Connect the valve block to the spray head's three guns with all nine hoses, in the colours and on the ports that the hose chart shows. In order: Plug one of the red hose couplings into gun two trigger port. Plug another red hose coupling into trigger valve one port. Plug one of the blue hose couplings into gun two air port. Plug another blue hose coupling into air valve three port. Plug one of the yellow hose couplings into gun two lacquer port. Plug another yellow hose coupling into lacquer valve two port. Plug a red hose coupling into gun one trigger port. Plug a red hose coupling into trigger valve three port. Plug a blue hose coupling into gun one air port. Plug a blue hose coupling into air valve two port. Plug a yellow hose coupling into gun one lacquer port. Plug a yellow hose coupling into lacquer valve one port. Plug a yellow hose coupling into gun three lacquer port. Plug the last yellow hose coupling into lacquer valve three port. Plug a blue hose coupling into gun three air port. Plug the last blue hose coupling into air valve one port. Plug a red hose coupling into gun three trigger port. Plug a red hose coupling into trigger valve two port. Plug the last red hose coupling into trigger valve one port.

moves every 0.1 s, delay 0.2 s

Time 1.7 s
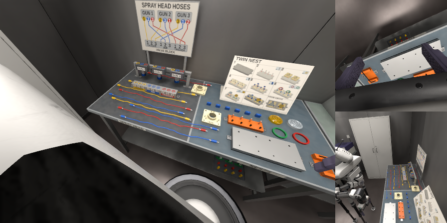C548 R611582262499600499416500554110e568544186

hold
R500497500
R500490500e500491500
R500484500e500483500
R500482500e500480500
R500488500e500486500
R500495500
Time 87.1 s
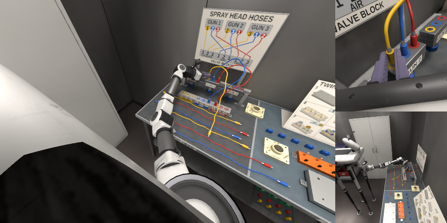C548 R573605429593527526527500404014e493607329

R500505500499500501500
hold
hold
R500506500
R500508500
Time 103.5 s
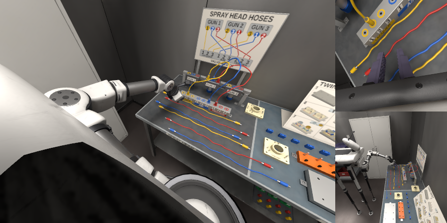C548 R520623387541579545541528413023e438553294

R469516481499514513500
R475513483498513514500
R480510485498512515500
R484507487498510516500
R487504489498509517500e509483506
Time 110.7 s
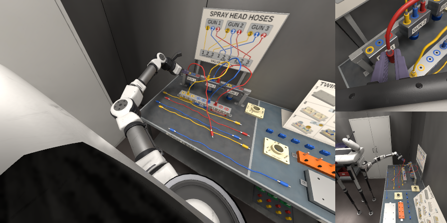C548 R536599428579549536541500409013e461581321

R536503517
R530503514
R522502510
R511501505
hold
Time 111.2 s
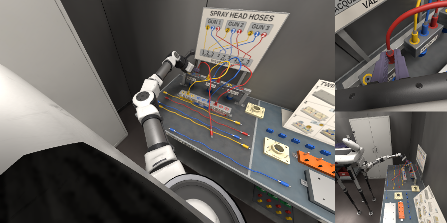C548 R555600437579549536542501409013e479580330

hold
hold
R498504503499500499500
R497509505
R498511504
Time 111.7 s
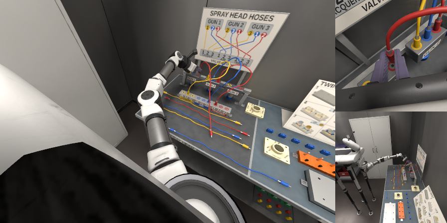C548 R558600438579549537542501409013e483579331

R499510502
R500507500
R500507500
hold
hold
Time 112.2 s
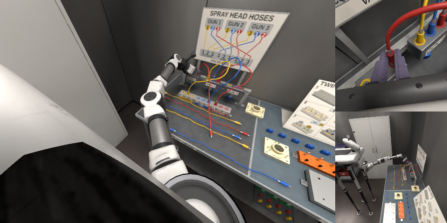C548 R557605439579549537542500409013e485582331

hold
R500508500
R500511500
R500512500
R500514500
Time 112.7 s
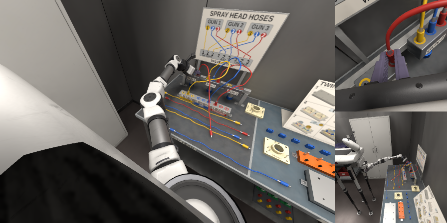C548 R557606440580548537542500409013e484583331

R500516500
R500518500
R500515500
hold
hold
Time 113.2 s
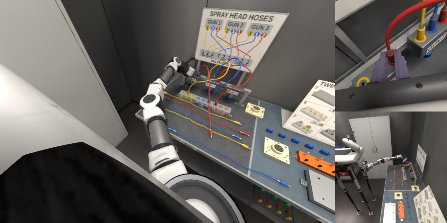C548 R557608440580547538542501409013e484585332

R500506500
R500498500
R500497500
hold
hold
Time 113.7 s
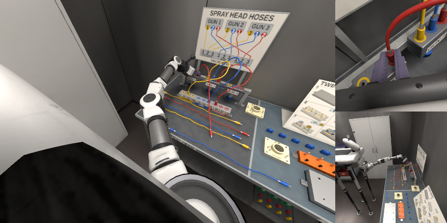C548 R557607439579549537542500409013e484584331

R500496500
hold
hold
R499498500
R499500500501500499510
R499501500501500499509
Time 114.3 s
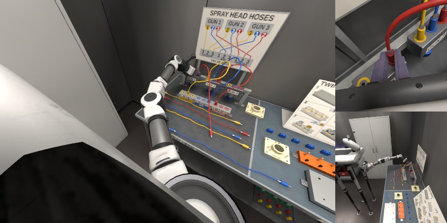C548 R557607439579550536542500409013e485583331

hold
R500501500
hold
hold
R498501499
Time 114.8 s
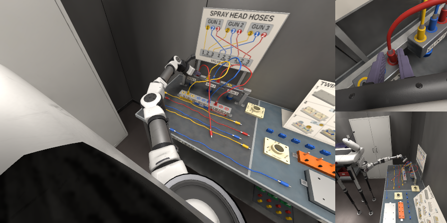C548 R557607439579549537542500409023e485583331

R489499495
R477497489
R464496484
R456495480
R452495478
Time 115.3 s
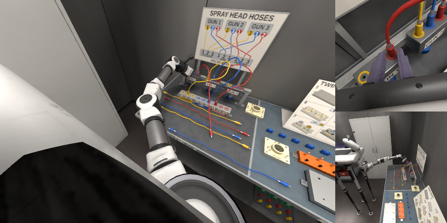C548 R552607437579549537542500409022e478584329

R452496478499500500500
R452503479496499501500
R454513481493498503500
R464523482489496506500
R477528481487493508500
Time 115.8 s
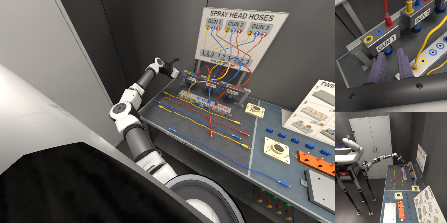C548 R528605426578550537543499410022e457585318

R490524472487491510500
R498516462488490511500
R504509455489489512500e479455477
R508506451490489512500
R510504449490489512500
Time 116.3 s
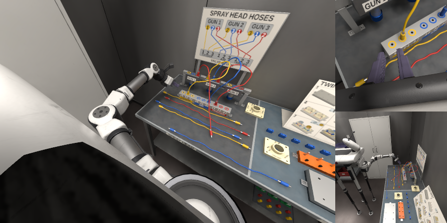C548 R517617412565568534556488418022e445578308

R511503448490489512500
R513502449489489511500e507453489
R516503449489489511500e506473494
R518504452488489511500e505492502
R520505455487490511500e506504510
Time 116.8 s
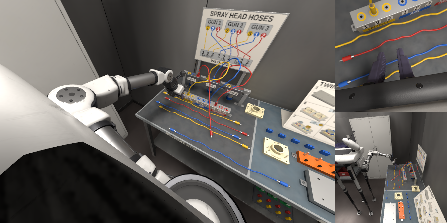C548 R522620385541586531574489434022e442550298

R522505457487490510500e511507516
R524506459486490509500e515510521
R526506462486491509500e522506525
R527507464485491508500e528497525
R528508467485491508500
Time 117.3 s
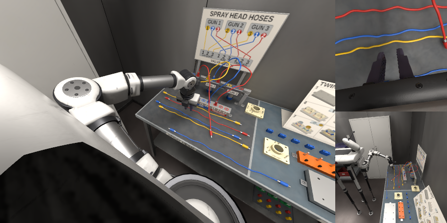C548 R533623361519597516587491452022e447550303

R529508469484492508500
R530509470484492507500
R530509471484492506500
R530510472484492507500
R530511474485492507500
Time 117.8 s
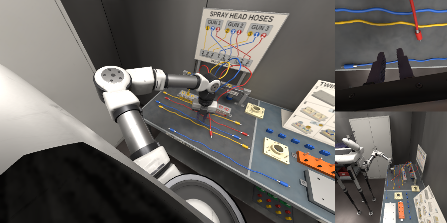C548 R548627343503599490595494469022e463549317

R529518480486493506500
R525525488488494505500
R515525497493496503500
R507520504
R502511505
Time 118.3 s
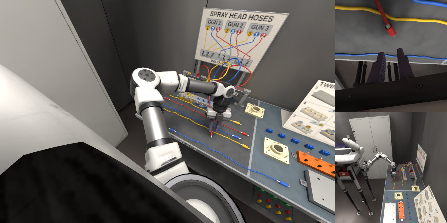C548 R563636331495593464599499484022e482557328

R500504502
hold
hold
R500500501503499500497
R500500501507497499500
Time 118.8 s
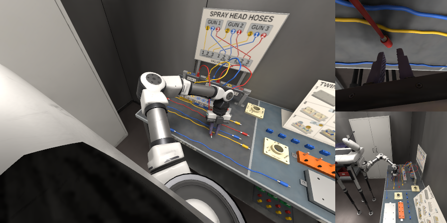C548 R565642332495592462599499485022e485561330

R499500502511495499500
R499500502513495499500
R499501502515495499500
R499501503515494499500e495483493
R499502503514494499500e494493496
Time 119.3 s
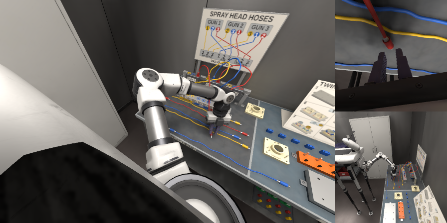C548 R565642333498597475600500491019e482556328

R499504503512495499500e494503499
R500508505508497500500e496506501
R500512506504499500500
R500514506
R500512505
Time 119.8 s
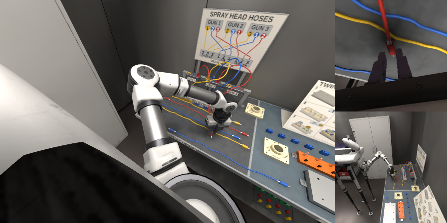C548 R564644335500600498600500500019e480554326

R500507503
hold
hold
R500501500500500500481
hold
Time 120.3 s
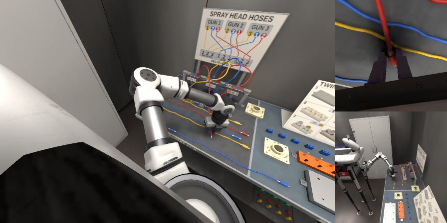C548 R564648336501600499600499500019e481556327

hold
hold
hold
hold
hold
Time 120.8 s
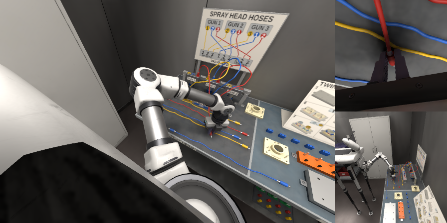C548 R564648337501600499600499500014e481556327

hold
R499489500501500500500
R499478501503501500500
R498476506508502498500
R496481512512503496500e483493491
R495488516515504495500e479505493
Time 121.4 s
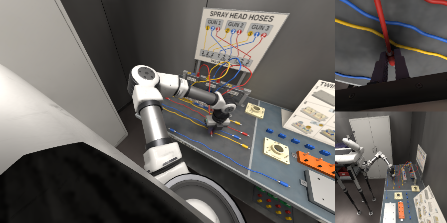C548 R564644336501600501600499499014e480552326

R496494517517504494500e481504493
R497496518517504494500e487500493
R498497517517504495500e486505495
R501496518517503496500e489514499
R504495518518502497500e496511501
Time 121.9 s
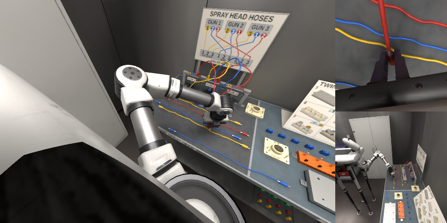C548 R562638345511596528599491491014e471551322

R509493519518501498500e506504504
R514492518518500499500e515502508
R519491518518498500500
R523490518518497501500
R527489517518495502500
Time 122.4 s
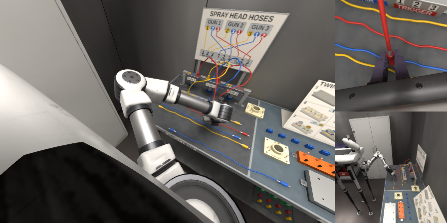C548 R566634354517581556598490485014e471555323

R530489514517494502500
R533489511516493502500
R535490508516492503500e565499509
R538491503515490503500e571500505
R541491501514488502500e569510502
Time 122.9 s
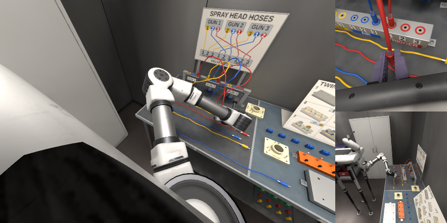C548 R581629362508560580600497492014e494558331

R536495507511488501500e560514498
R529499517509490501500e549507494
R516502527506495501500e531497493
R504503532503498500500e510497497
R497503530
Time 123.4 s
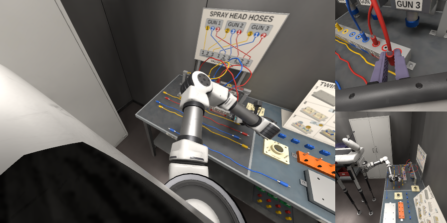C548 R599626367489540591599500512014e527561331

R496504522
R498503512
hold
hold
hold
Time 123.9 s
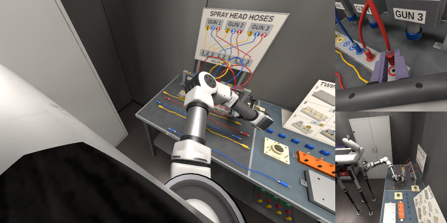C548 R600628380487538592599500514014e529561331

R497506498
R495512496500500501500
R496513497
R499510499
R500508500
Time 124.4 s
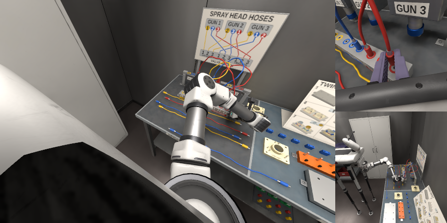C548 R599631379487538592599501514014e528562331

R500509500
R499508501
hold
hold
R499507500
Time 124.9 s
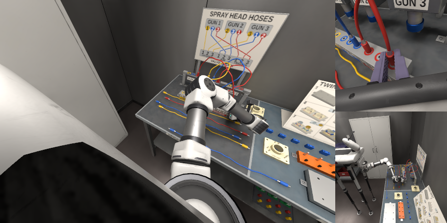C548 R599633379487537592599500514014e529565331

R499510500
R499512500
R499515500
R499517500
R499516500
hold
